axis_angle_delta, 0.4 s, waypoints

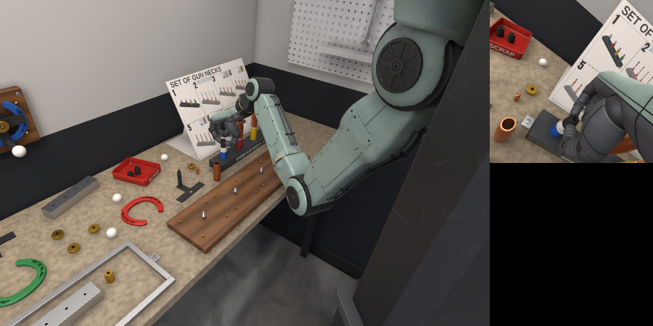R 619 235 85, 0 0 -100, 72 69 0, 6, tips 22 38 129, 24 74 131, 8 52 89, -13 48 80. Base. Camera -289 299 644, 81 -13 -57, -12 -99 5

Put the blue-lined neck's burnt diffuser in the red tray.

position: 0.0 0.0 0.2; gripper: 0.0; thumb: 0.1 0.3 -0.2; index: 0.1 -0.6 -0.3; middle: 0.0 0.0 -0.4; ring: 0.0 0.0 -0.4
base: 0.0 0.0 0.0
